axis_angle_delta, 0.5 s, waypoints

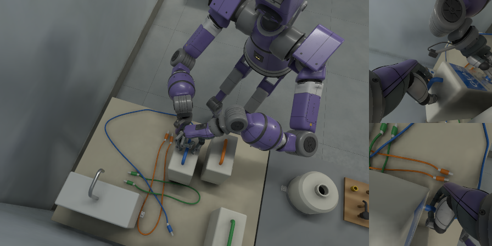R 519 44 824, -5 80 -60, 24 -57 -79, 5, tips 16 33 106, 18 61 108, 6 45 63, -10 43 56. L 601 77 996, 53 15 -83, -45 89 -12, 32, tips 14 -23 124, 25 -69 125, 6 -70 125, -10 -40 66. Base. Camera 839 227 1840, -33 -25 -91, -69 72 5

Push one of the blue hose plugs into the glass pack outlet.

right position: -0.7 -0.3 -0.1; rotation: -0.20 0.29 0.94 3.9; gripper: 1.2; thumb: 0.1 -0.5 0.0; index: -0.1 0.6 -0.1; middle: 0.0 -0.2 0.9; ring: 0.0 -0.3 0.8
left position: 0.1 0.2 -1.5; rotation: 0.06 0.98 0.20 1.3; gripper: 3.7; thumb: 1.4 0.5 0.1; index: 0.1 -0.2 0.1; middle: 0.0 0.0 0.0; ring: 0.0 0.0 0.0
base: 0.0 0.0 0.0
